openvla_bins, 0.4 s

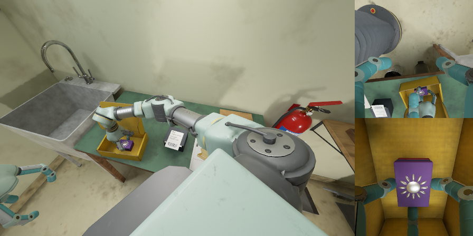R -322 149 732, 0 66 75, -61 59 -52, 56, tips 0 -39 146, 32 18 146, -29 14 146. L -387 209 332, 0 66 76, -99 9 -8, 80, tips 0 48 147, 41 -24 146, -41 -24 147. Base. Head -42 49. Camera 691, 0 -66 -75

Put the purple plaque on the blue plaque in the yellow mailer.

128 128 128 128 128 128 122 128 121 129 134 133 129 122 132 128 128 128 128 128 128 128 144 128 128 128 128 128 128 128 128 128 128 128 128 128 128
